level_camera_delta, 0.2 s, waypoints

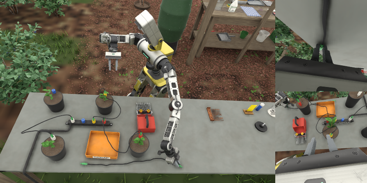R -99 924 984, 5 77 -64, -99 -6 -14, 36. L 396 1277 427, 53 79 -30, 49 0 87, 12. Base. Camera 1295, 7 76 64, 100 -9 0

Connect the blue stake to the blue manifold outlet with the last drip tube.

R500500500 L500497500500500500488
